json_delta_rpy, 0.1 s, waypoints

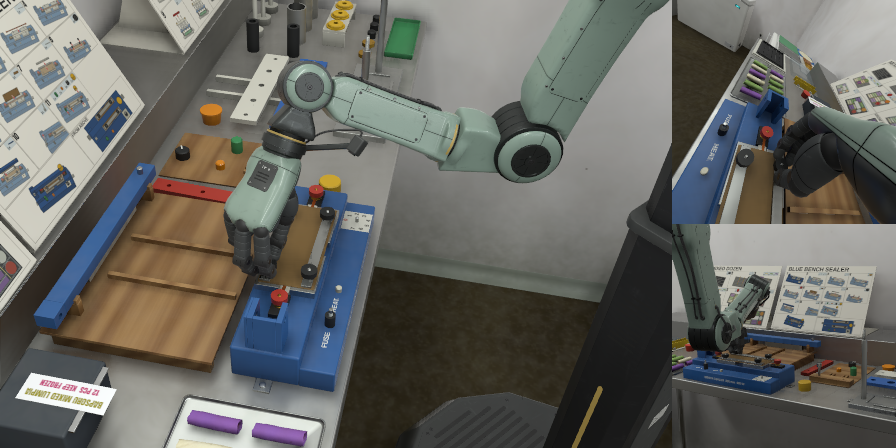R 287 453 96, 0 -1 -100, -33 94 -1, 13, tips 15 39 148, 32 70 149, 8 71 150, -14 49 74. Base. Camera -379 912 855, 57 -50 -65, -63 -77 4

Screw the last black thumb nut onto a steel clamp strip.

{"arm": {"position": {"x": 0.2, "y": 1.9, "z": -0.2}, "rotation": {"roll": 0.4, "pitch": -0.2, "yaw": -25.8}, "grip": 0.00, "thumb": {"thumb_x": 9.2, "thumb_y": 29.9, "thumb_z": -10.9}, "index": {"index_x": -3.1, "index_y": -10.8, "index_z": -4.2}, "middle": {"middle_x": -1.0, "middle_y": -14.1, "middle_z": -6.5}, "ring": {"ring_x": 0.0, "ring_y": 1.1, "ring_z": -3.0}}, "base": {"forward": -0.2, "left": 0.0, "turn_left": 0.1}}
